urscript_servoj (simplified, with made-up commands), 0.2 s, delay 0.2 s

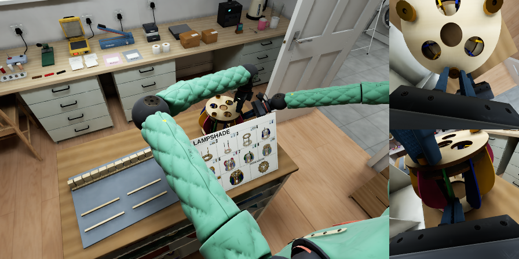R joints 91 47 -119 97 -15 25 -92, 821 -124 91, 17 85 -50, 98 -19 -1, 3. L joints 94 18 -99 89 93 -81 -67, 809 -83 185, 0 0 -100, 68 -73 0, 25. Torso joints 745. Base. Camera 107 410 970, 61 -22 -76, -31 -95 3
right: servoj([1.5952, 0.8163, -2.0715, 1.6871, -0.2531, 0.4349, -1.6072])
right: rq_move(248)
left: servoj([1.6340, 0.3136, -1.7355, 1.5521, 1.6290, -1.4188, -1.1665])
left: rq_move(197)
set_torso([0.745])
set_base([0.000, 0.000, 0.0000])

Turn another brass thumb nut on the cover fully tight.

right: servoj([1.5876, 0.8152, -2.0689, 1.6830, -0.2529, 0.4385, -1.6140])
right: rq_move(255)
left: servoj([1.6125, 0.3138, -1.7151, 1.5535, 1.6022, -1.4368, -1.9918])
left: rq_move(255)
set_torso([0.750])
set_base([0.000, 0.000, -0.0005])
